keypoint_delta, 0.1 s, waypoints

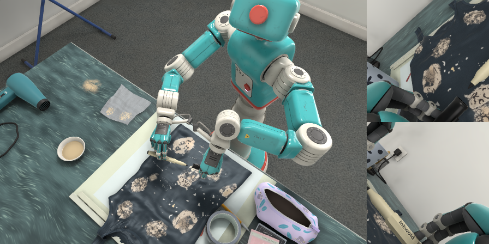R -57 710 334, -3 77 -63, -18 -63 -76, 7, tips 10 21 82, 14 38 83, 2 37 83, -6 26 38, -14 26 34. L 51 709 296, -12 99 12, 34 -7 94, 9, tips 10 -19 82, 14 -38 83, 3 -38 83, -7 -26 39, -14 -26 35. Camera 804, 0 84 54, 100 0 0

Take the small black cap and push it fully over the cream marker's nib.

R503500499499495495502504505t502520491i500489495m502490494r500500500l500500500 L500500501496501490503500507t502479492i499512495m500509495r500500500l500500501
